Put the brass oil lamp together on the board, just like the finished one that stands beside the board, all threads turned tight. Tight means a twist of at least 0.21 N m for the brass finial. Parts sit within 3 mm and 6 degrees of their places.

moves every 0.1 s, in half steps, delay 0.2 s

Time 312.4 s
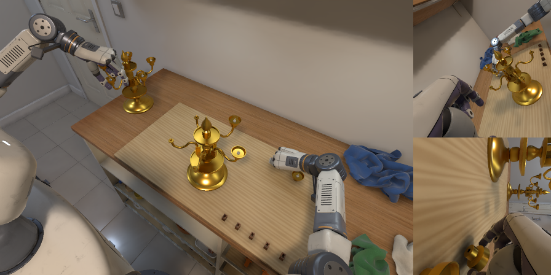C547 R568675377511571570401500516023t515520624i516572626m506544564r490541557l478541552e555632268 L428604399529595495406530516033t515486625i515420626m506456574r490460565l479461560e329604373

R466396494517512494500
R465392493519514493500e518468445
R466392494519514493500e516460453
R465392495519514493500e512462458
R465394495519514493500e509462469
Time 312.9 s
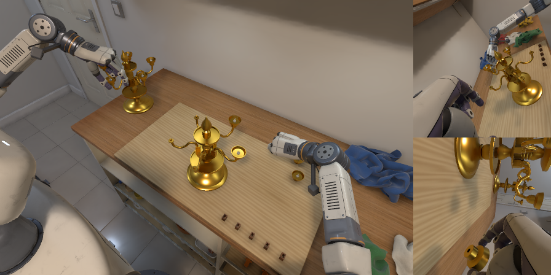C547 R562650376522560577404502526023t515520624i516572626m506545563r490542556l478542551e560624255 L428604399530595495406530516033t515486625i515420626m506456574r490460565l479461560e329604373

R463392497521514492500e508458470
R457396495521514492500
R448402494523514491500
R433412493522516489500
R421424493522516489500
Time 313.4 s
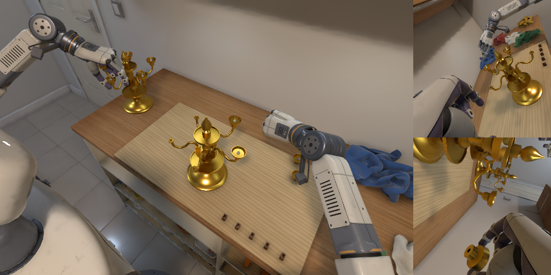C547 R552623375536544582408503539023t515520624i516572626m506545563r490542556l478542551e562614248 L428604399529595495406530516033t515486625i515420626m506456574r490460565l479461560e329604373

R412438492522516489500
R404454492522516489500
R397470492519516489500
R390482491519516489500
R387490491520516486500
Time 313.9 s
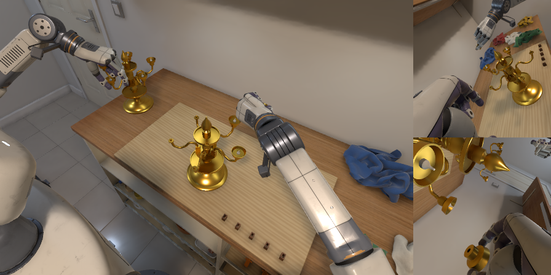C547 R528605373553523582415504553023t515520624i516572626m506545563r490542556l478542551e562610251 L428604399529595495406530516033t515486625i515420626m506456574r490460565l479461560e329604373

R387496491520516486500
R384502490518516487500
R384508490518514487500
R387522491518514487500
R393538492517516485500
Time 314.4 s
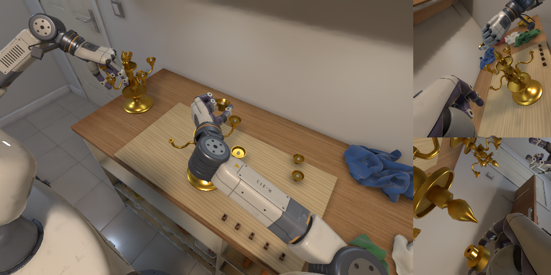C547 R502604370564505577423503564023t515520624i516572626m506545563r490542556l478542551e555619277 L428604399529595495406530516033t515486625i515420626m506456574r490460565l479461560e329604373

R402556491516518484500e420544608
R409570492516516484500e416550590
R419578493514514485500e419550572
R429578494512514486500
R449566496510510489500
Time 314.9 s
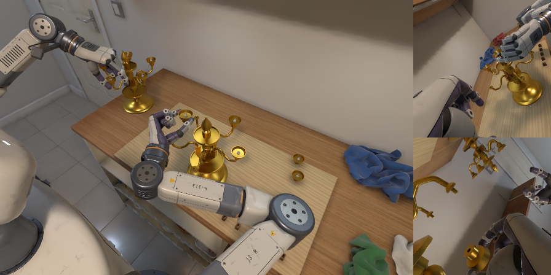C547 R477616367572486567432503573023t515520624i516572626m506545563r490542556l478542551e535631302 L428604399529595495406530516033t515486625i515420626m506456574r490460565l479461560e329604373

R471550499506506494500
R490526499
R497510499t502516497i501484496r500501500
hold
hold
